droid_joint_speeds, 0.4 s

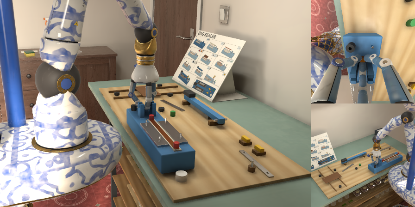R joints -18 10 12 131 -3 39 62, 344 156 91, -1 0 -100, 86 -50 -1, 8, tips 0 -13 146, 10 5 146, -11 5 146. Torso joints 526. Base. Camera 13 -872 470, 32 89 -32, 94 -33 2

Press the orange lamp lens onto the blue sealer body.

[0.00, 0.00, 0.00, 0.00, 0.00, 0.00, 0.00, 1.00, 0.000, 0.000, 0.000, 0.001, -0.004, 0.000, 0.001, 0.003, 0.000, 0.000, 0.000, 0.000, 0.000]
